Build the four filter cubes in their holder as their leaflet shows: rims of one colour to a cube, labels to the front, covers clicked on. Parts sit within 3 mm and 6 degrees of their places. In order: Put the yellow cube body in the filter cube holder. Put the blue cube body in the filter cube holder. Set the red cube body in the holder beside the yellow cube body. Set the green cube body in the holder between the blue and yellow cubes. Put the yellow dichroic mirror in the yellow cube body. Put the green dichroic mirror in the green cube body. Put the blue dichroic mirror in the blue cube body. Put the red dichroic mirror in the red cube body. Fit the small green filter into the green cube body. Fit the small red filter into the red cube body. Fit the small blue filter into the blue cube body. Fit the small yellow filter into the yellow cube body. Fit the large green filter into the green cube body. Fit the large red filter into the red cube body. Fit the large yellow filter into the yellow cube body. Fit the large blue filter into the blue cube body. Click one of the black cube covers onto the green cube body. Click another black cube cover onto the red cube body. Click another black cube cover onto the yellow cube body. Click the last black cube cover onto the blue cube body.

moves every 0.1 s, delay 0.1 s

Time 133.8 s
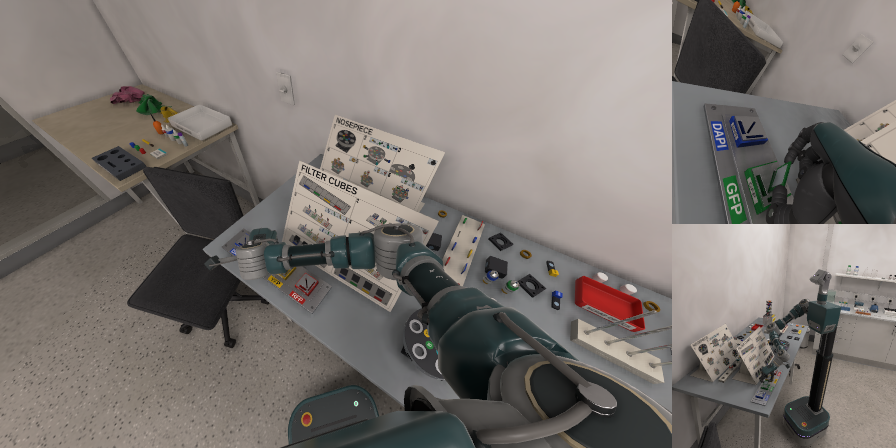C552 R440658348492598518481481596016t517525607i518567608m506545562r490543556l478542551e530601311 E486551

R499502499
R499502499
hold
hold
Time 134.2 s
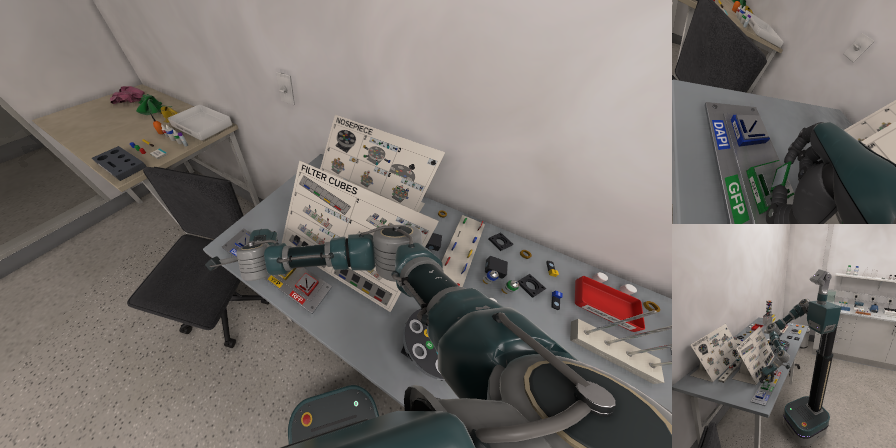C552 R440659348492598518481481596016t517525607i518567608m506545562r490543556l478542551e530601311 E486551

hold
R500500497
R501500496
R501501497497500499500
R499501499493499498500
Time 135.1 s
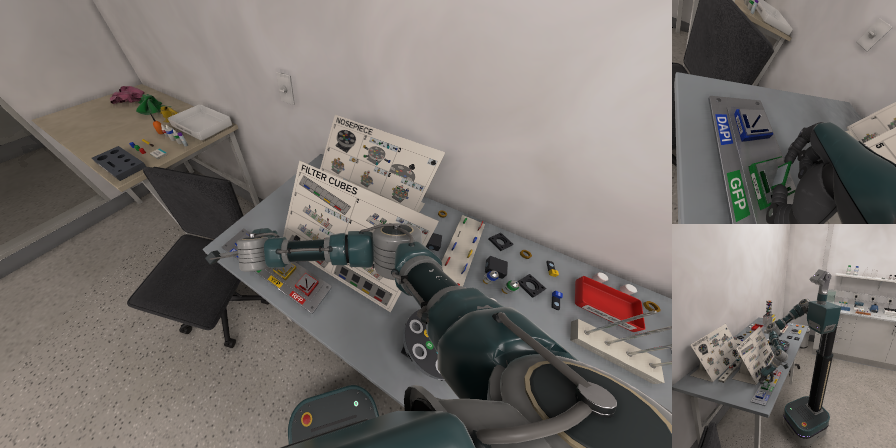C552 R440661348495600504481495598016t517525606i517568608m506545562r490543556l478542551e529600312 E486551

R499503500496500499500
R499503500
hold
hold
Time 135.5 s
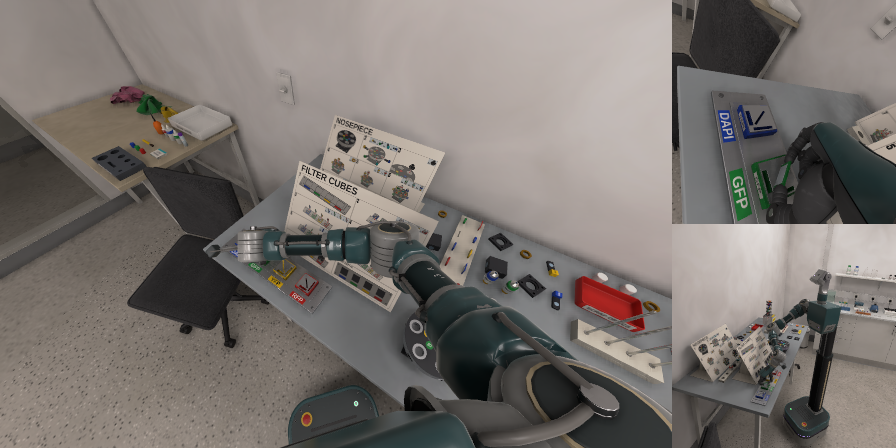C552 R440662348496600499480500598016t517525606i517568608m506545562r490543556l478542551e528599312 E486551

hold
Rt500502499i500496498
Rt500501500i500499500
Rt500499500i500501500
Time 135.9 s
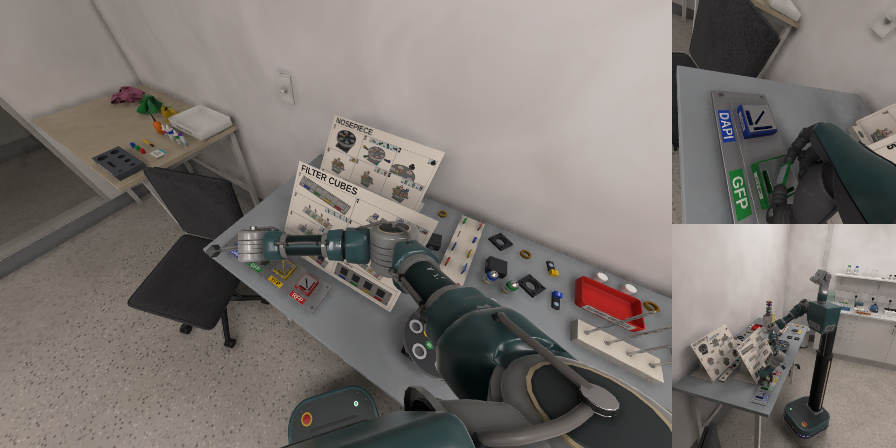C552 R440662348496600499480500598016t517525607i517568608m506545562r490543556l478542551e528600312 E486551

Rt500498500i500502500
Rt500497500i500502500
Rt500497500i500503500
Rt499495500i499505500m500499504r500498504l501498502
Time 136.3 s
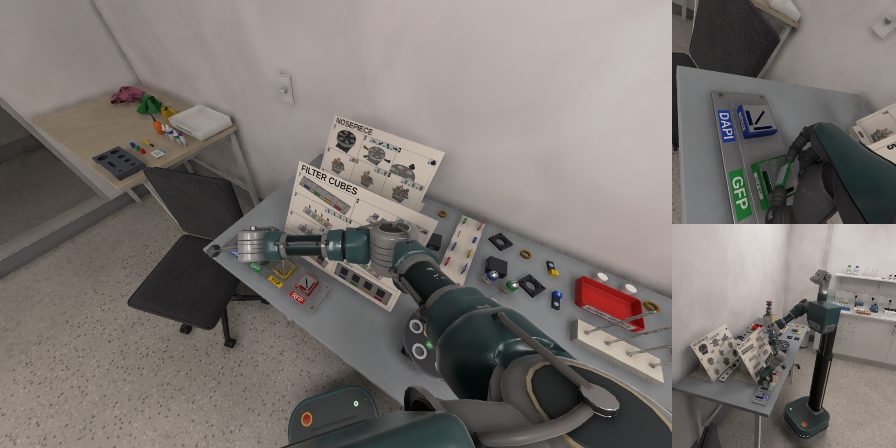C552 R440662348496600499480500598022t517522607i517572608m506545562r490543556l478542551e528600312 E486551

Rt499497500m500498507l500499502
Rm500499508r500498507l500499504
Rm500500506r500500504l500499503
R500495499m500500505r500500504l501497504
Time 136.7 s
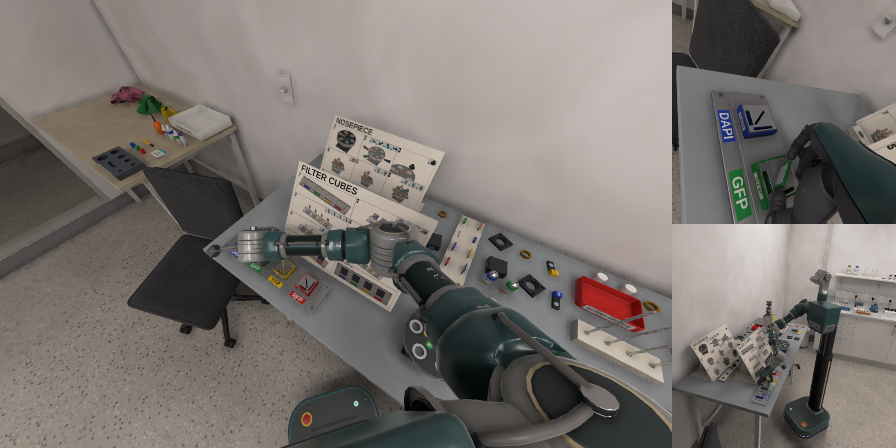C552 R440662348496600499480500598025t516519607i516575608m506544571r490541562l478540555e528600312 E486551

R500486499l501498503
R500473499500497500500r500500502l501500504
R501462497500491500500r500500502e512481512
R508453495500486499500e522476515
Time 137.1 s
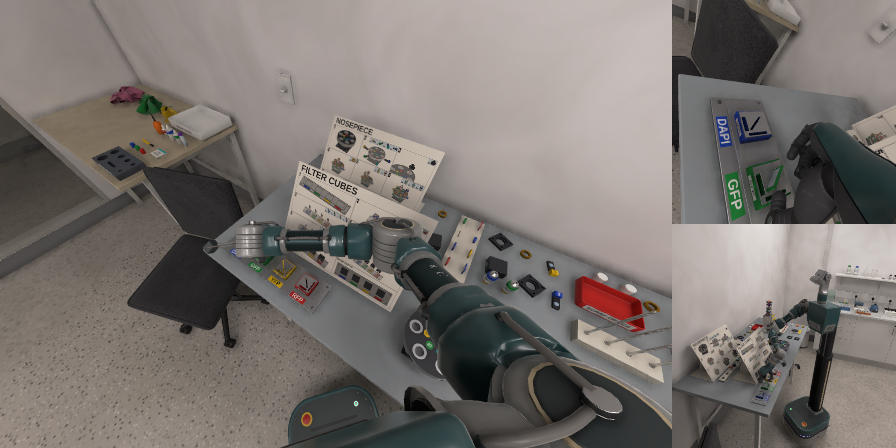C552 R441653348496600499476500597025t516519607i516575608m506543574r490541565l479539559e531596315 E486551

R517449490500483499500r500499501e532474515
R527454484500482500500e542477511
R537465477500481500500e551480505
R545478473499481499500
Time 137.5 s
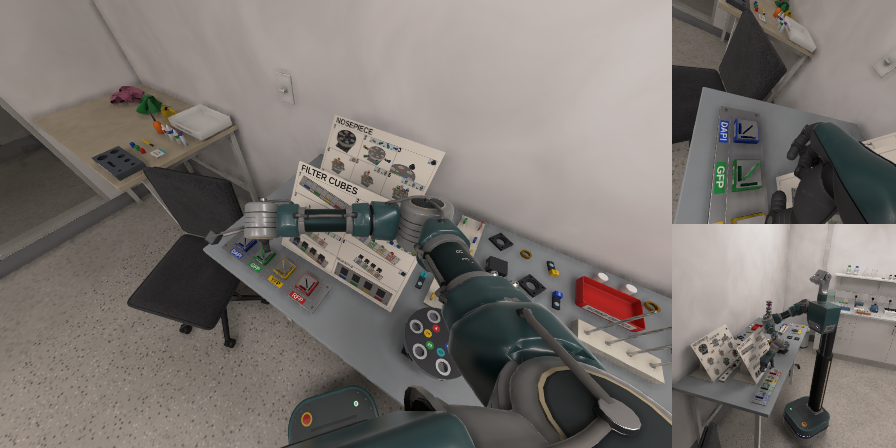C552 R450635342497600499453499588025t516519607i516575608m506543574r490540566l479539560e547586319 E486551

R549489470499481499500
R551496470499482499500
R552500469500482500500
R552501470500481500500
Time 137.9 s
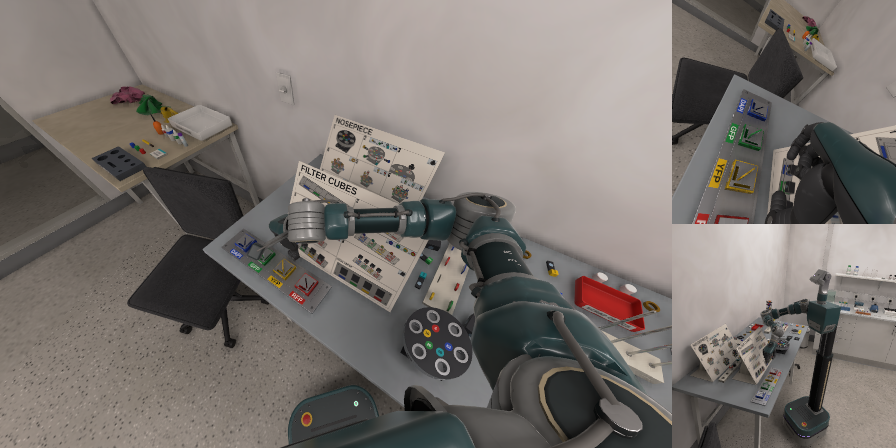C552 R470632331498600499432499574025t516519607i516575608m506543574r490540566l479539560e571582314 E486551

R552502471499481499500e561480472
R553501472499481499500e558474468
R553500473500481499500
R554500473500481499500
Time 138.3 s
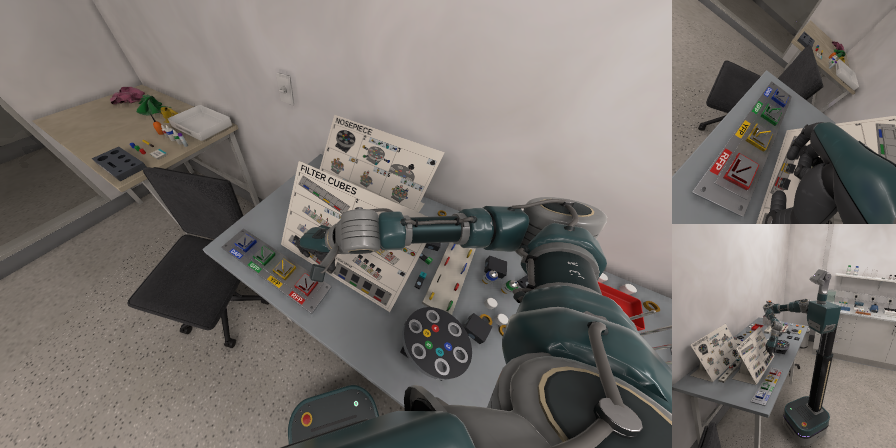C552 R494632318499600499414500551025t516519607i516575608m506543574r490540566l479539560e594574301 E486551

R554500474500481499500
R555501475499481499500
R556501476499481499500
R556501478499481500500
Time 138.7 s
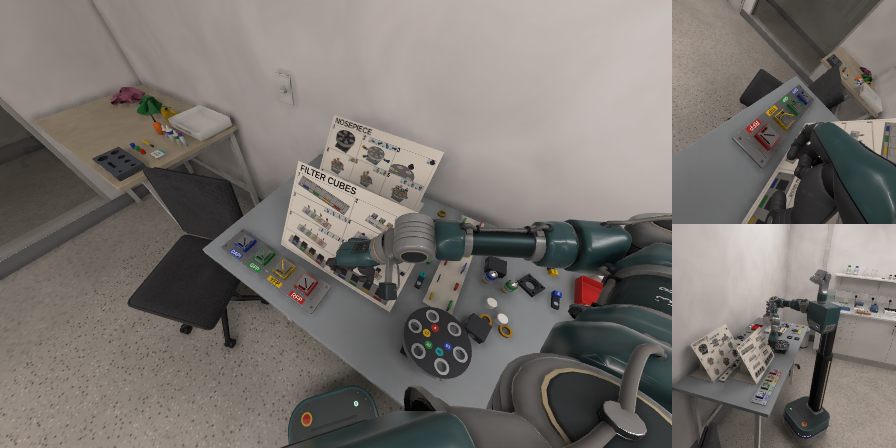C552 R513632310500600498405500530025t516519607i516575608m506543574r490540566l479539560e611563282 E486551

R557501480499481500500
R558501482499482499500
R558500484500481499500
R558500487500481499500
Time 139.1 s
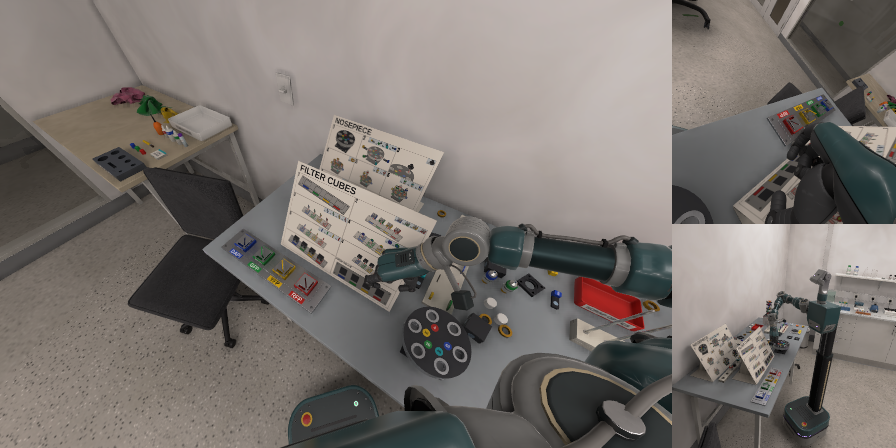C551 R536632303500600499400500505025t516519607i516575608m506543574r490540566l479539560e620554261 E486551

R559500490499481500500
R560500495499481500500e504492472
R560500500499481500500
R559500507499481499500
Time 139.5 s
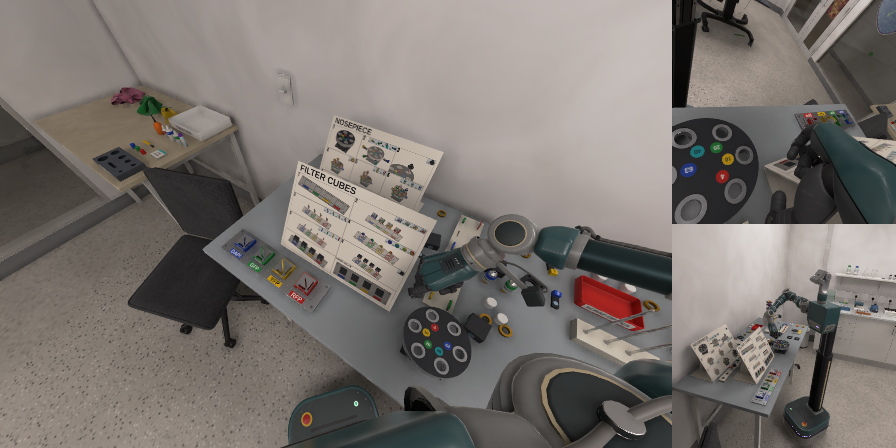C551 R559632301500600499402500480025t516519607i516575608m506543574r490540566l479539560e621549249 E486551

R557500514499481499500
R553500524499481499500
R548500533499481499500
R541501542500481499500
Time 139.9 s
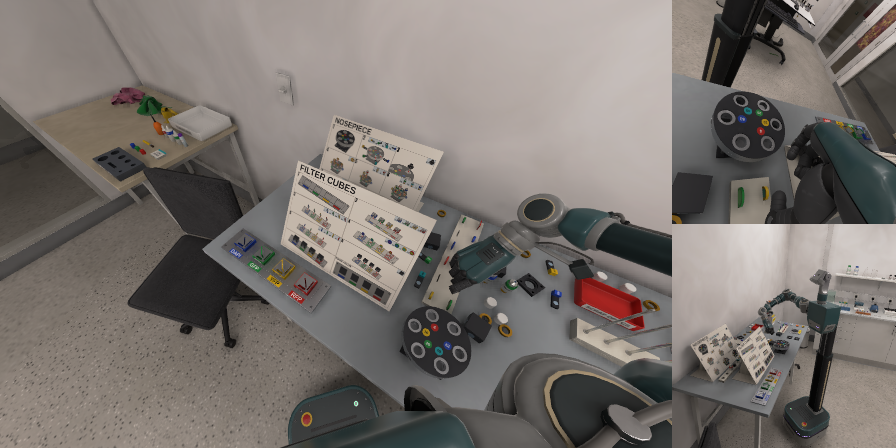C551 R580632310500600499411500455025t516519607i516575608m506543574r490540566l479539560e621551255 E486551

R535503547500481499500
R530511548500481499500
R526522545499481499500
R520534537500481499500e475521556
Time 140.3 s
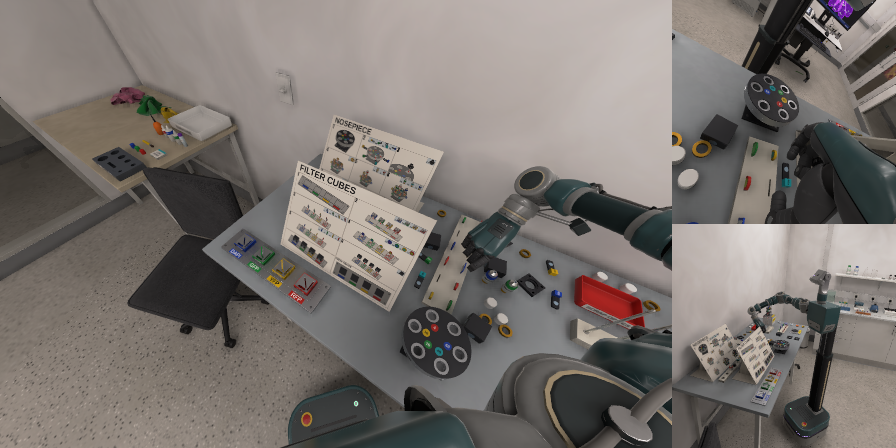C552 R593636328499600500425499434025t516519607i516575608m506543574r490540566l479539560e615559273 E486551

R514543526500482499500
R509544515500484499500
R504540505500487499500
R501527501501491499500
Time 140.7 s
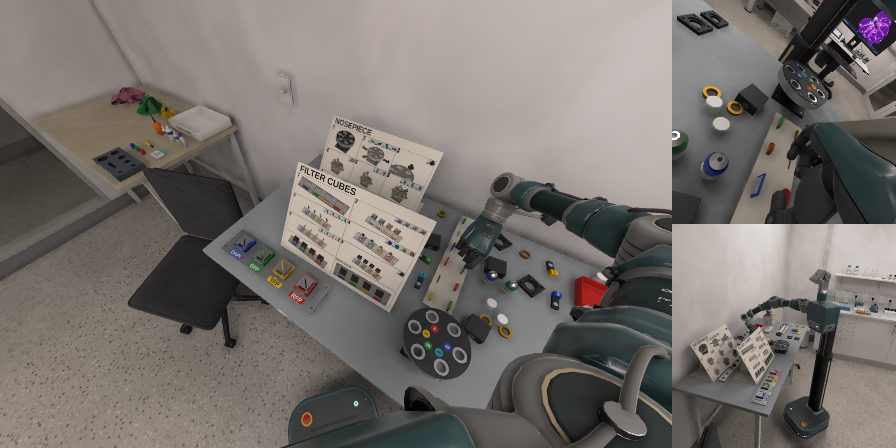C552 R598653335499600499441499419025t516519607i516575608m506543574r490540566l479539560e606567288 E486551

R499512499
hold
R499499499
hold
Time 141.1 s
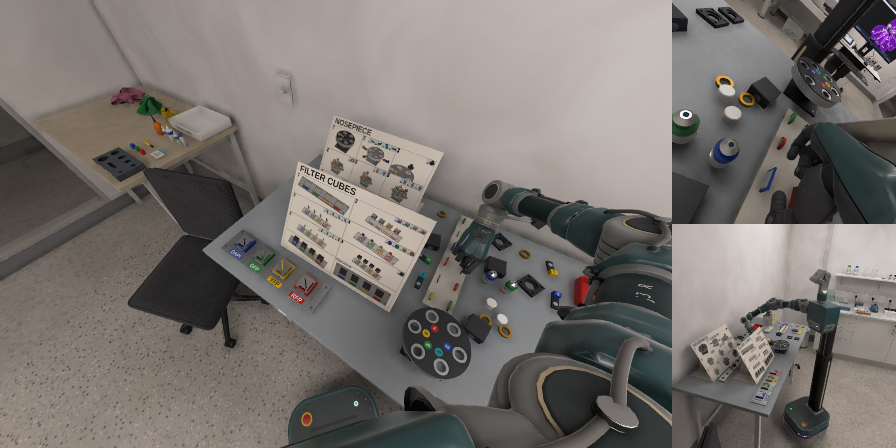C552 R598657336500600500444500417025t516519607i516575608m506543574r490540566l479539560e605569289 E486551

R499501499
R500506498500500499500
R501511497
R501515497
R500515498
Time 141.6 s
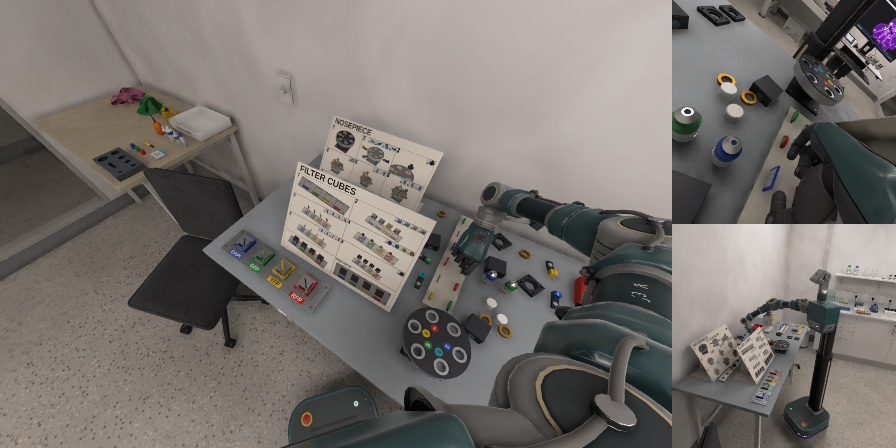C552 R599660335501600500444500417025t516519607i516575608m506543574r490540566l479539560e604571290 E486551

R499512498
R499508499
R500504498
hold
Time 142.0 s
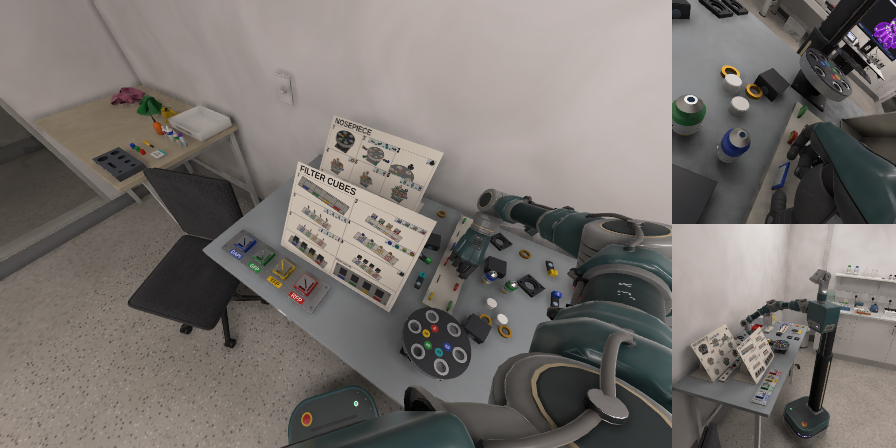C552 R599665335501600500444500417025t516519607i516575608m506543574r490540566l479539560e603573291 E486551

hold
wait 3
R498498499
hold
hold
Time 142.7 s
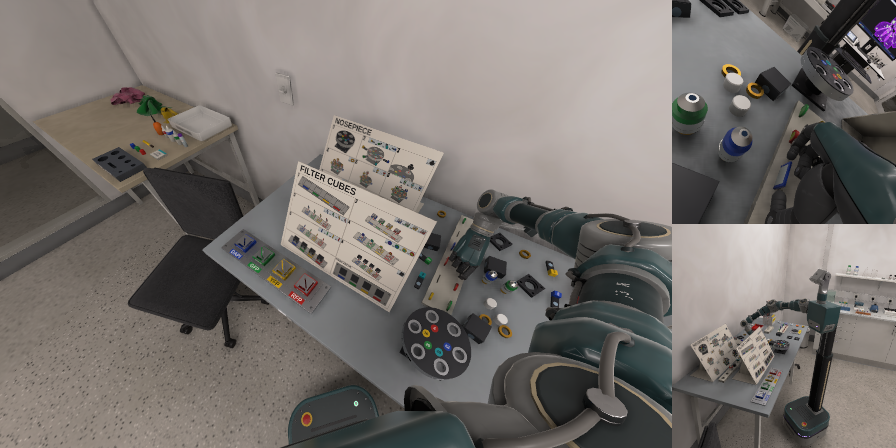C552 R599665335501600500444500417025t516519607i516575608m506543574r490540566l479539560e603573291 E486551

hold
Rt501502500i501497500
Rt501505500i501494500
R499499498
Ri500494500
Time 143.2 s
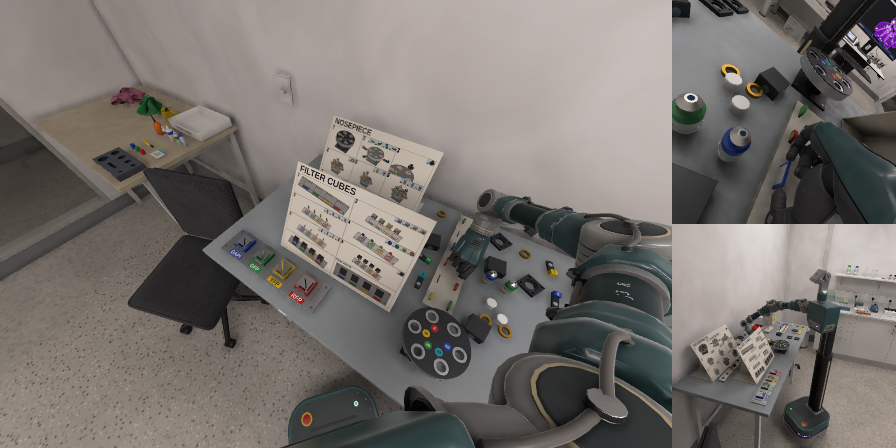C552 R599665335501600500444500417020t517522607i517571608m506543574r490540566l479539560e603573291 E486551

Ri501494500
Rt499498499i500499499
Rt500501499i501498498r500500499l500500499
Rt500504498i500496497m500500497r500500497l500500497
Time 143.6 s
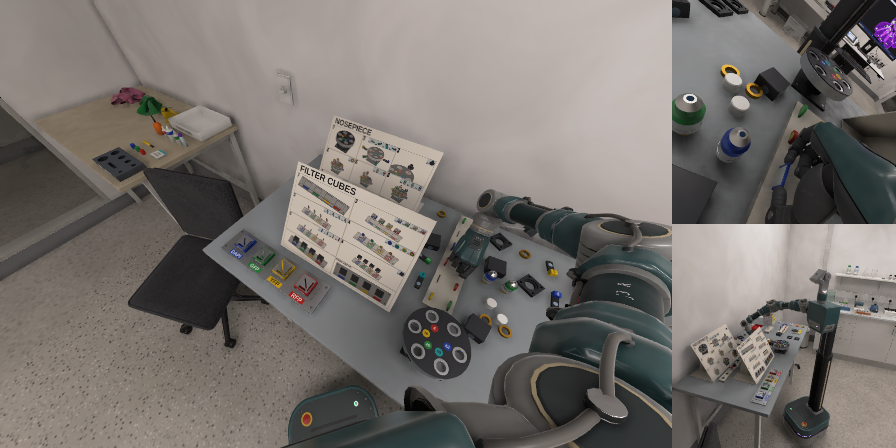C552 R599665335501600500444500417018t517522606i517568608m506543574r490540566l479539560e603573291 E486551

Rt501506499i501495498
Rm500500497r500500497l501500497
Rt500505499i501493499m500500497r500500497
Ri501493498m500500497r500500497l501501498
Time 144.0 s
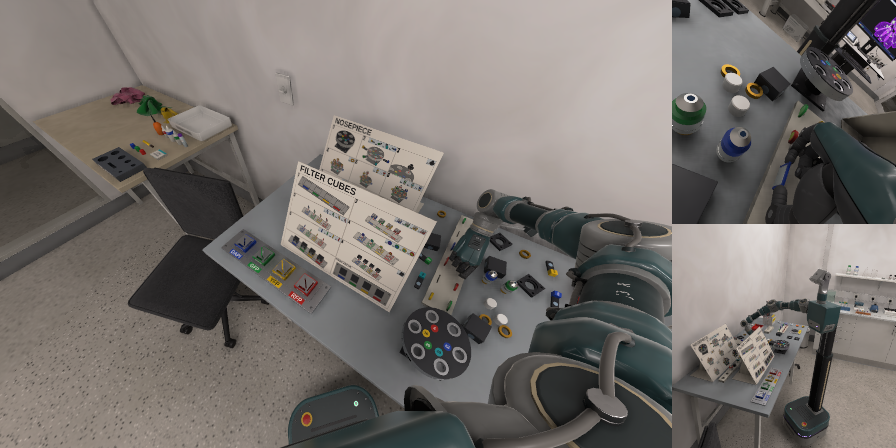C552 R599665335501600500444500417016t517525606i518567607m506543570r490540562l479539556e603573291 E486551

Rt500505498m500500497r500500497l500500498
Rm500500497r500500497l500500498
R499494499
R499486499i501492497m500500497r500501498l500501498
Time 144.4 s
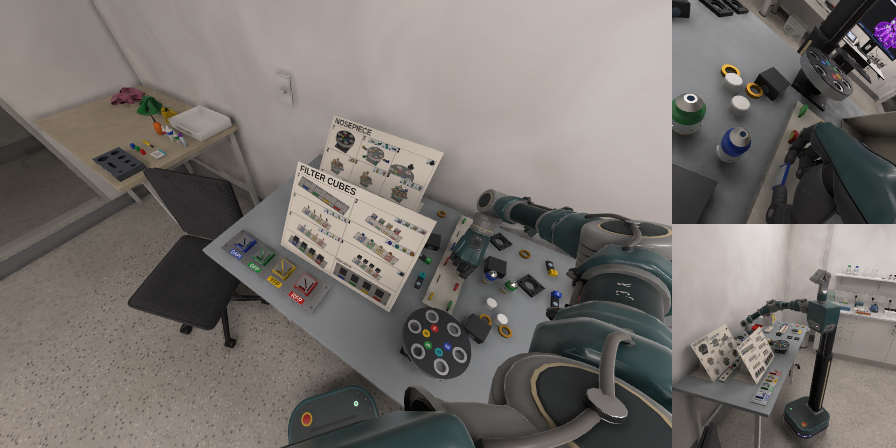C552 R599665335501600500444500417016t517525606i517567608m506544566r490540559l479540554e603573291 E486551

R500473498500502500500
R499461498500506500500
R498451495499511500500m500501498r500501499l500501499
R495445492499514501500
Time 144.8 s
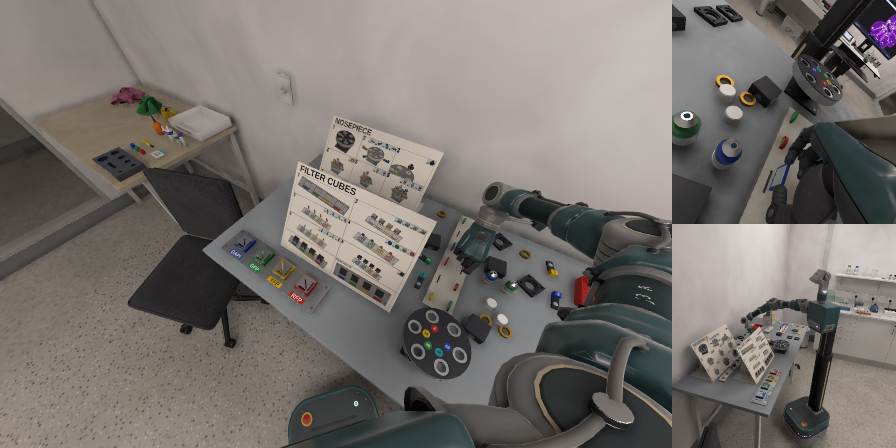C552 R599653335501600500440500420016t517525606i517567608m506544564r490541557l479541552e608566285 E486551

R492444485499515501500
R486447478499516501500m500501500r499501499
R481457468499516501500
R475469459499516501500
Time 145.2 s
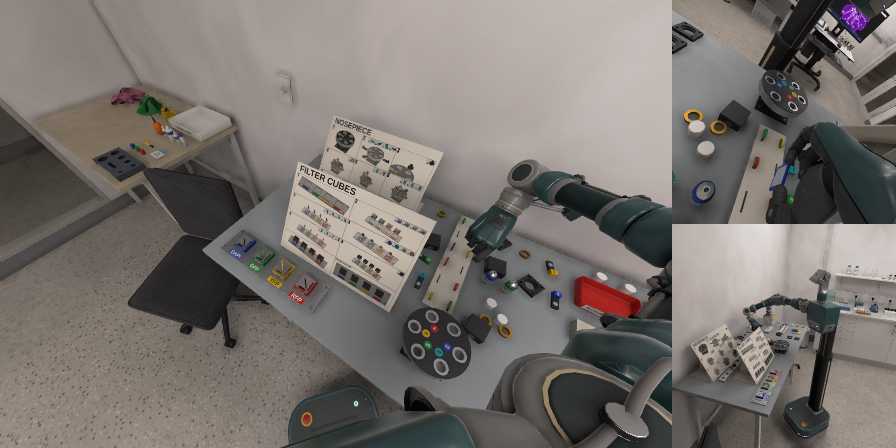C552 R595632329500600499424499435016t517525606i517567608m506545563r490542556l478541551e616557271 E486551

R470482453499516502500e515485451
R466492452499516502500e511488453
R460498457499516502500e507491460
R452500466499516502500e504493470
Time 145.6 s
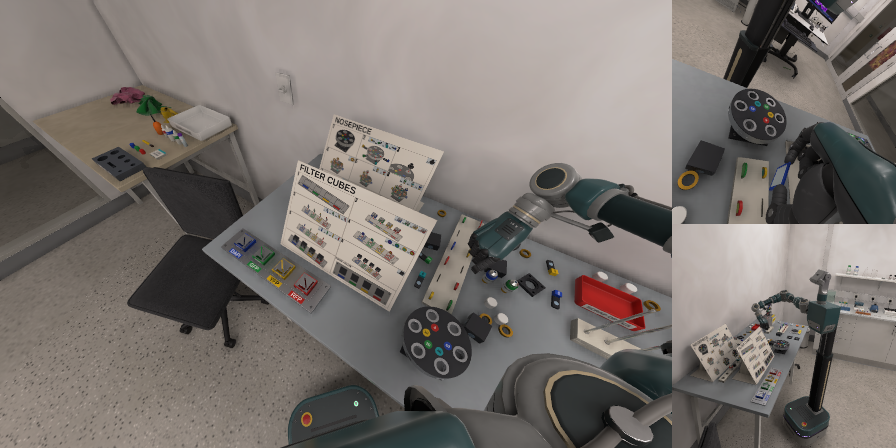C551 R583624311498600498412497452017t517525606i517567608m506545563r490542556l478542551e621551252 E486551

R446501476500516502500
R442501484500517502500
R440501492500517502500
R439501499500516502500
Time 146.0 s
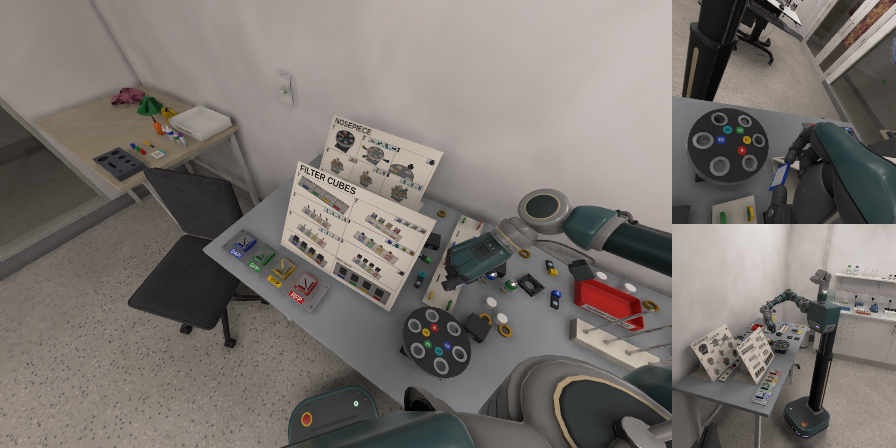C551 R562624302496600498404496474017t517525606i517567608m506545563r490542556l478542551e621550248 E486551

R439501505500516503500
R439501509501516503500
R440501512501516502500
R440501515501516502500
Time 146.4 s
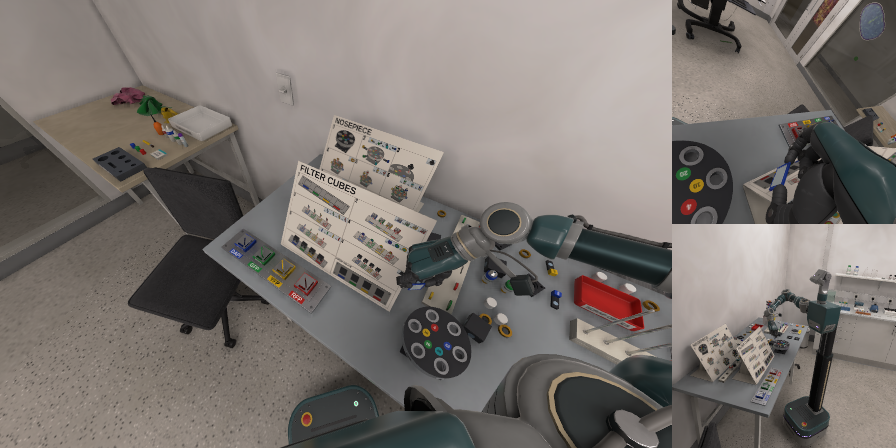C551 R538625304493600499400493495017t517525606i517567608m506545563r490542556l478542551e620553259 E486551

R440501517501517502500
R440500519501517502500
R440500520501516502500
R441500521502516502500e471518553
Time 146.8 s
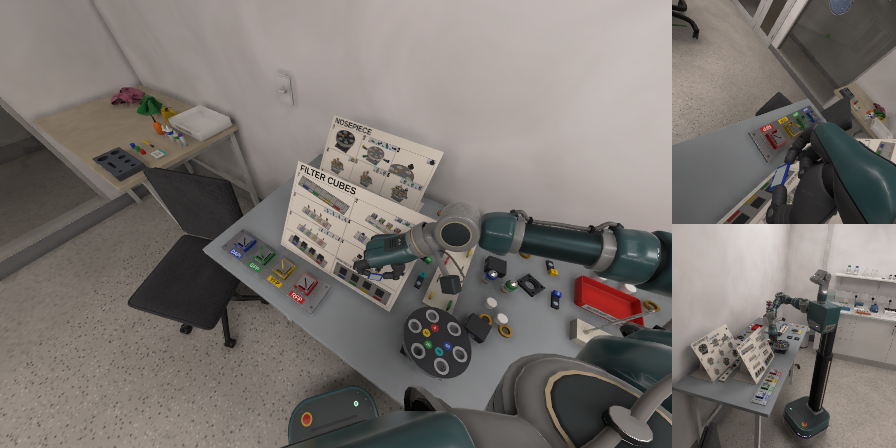C551 R516625311492600500402492518017t517525606i517567608m506545563r490542556l478542551e613561279 E486551

R441500522502516502500
R442499522502516502500
R442499523502517502500
R443500524502517502500
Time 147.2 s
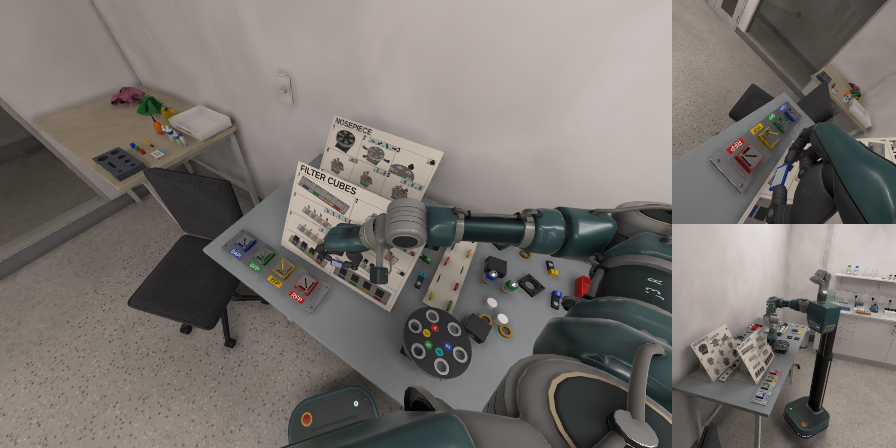C552 R494625320490599503408490538017t517525606i517567608m506545563r490542556l478542551e598569299 E486551

R443500525502517502500
R444500526502516501500
R444500526502516501500e442519531
R445501526502516501500e441516526
